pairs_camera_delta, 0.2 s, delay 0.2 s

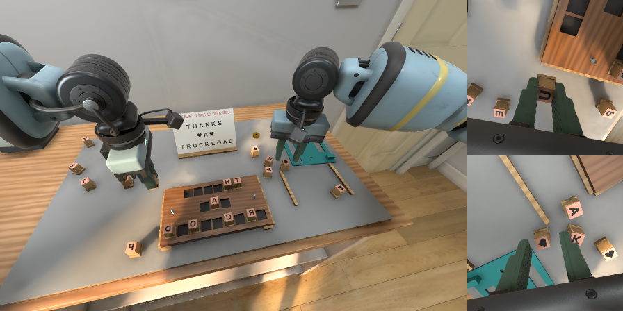R 141 2 445, -1 69 73, -99 -11 9, 34. L -185 53 381, -1 69 73, 25 71 -66, 17. Base. Head 0 47. Camera 1223, 0 -68 -73

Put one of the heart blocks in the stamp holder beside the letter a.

R: position x=+9 y=-1 z=+15 rotation rx=+0.5 ry=-3.4 rz=-3.7 | L: position x=+108 y=+25 z=-24 rotation rx=+0.0 ry=+1.3 rz=+0.7 grip=-17 | head pan=-0.1 tilt=+0.0
